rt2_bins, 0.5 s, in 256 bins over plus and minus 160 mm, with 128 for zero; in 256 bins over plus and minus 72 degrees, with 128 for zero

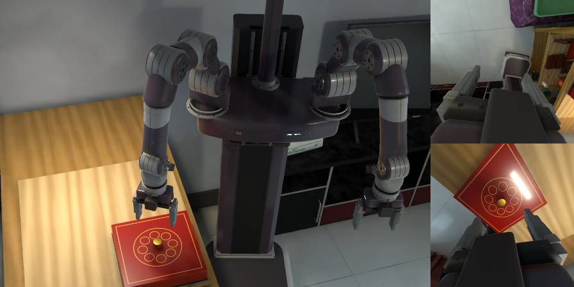R 344 -339 197, 0 0 -100, -26 -97 0, 94. L 418 276 260, 0 0 -100, 0 -100 0, 94. Base. Camera 1481 -241 1485, -75 4 -66, 2 100 4

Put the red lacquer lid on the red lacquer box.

1 128 128 128 128 128 128 0 128 128 128 128 128 128 0 128 128 128
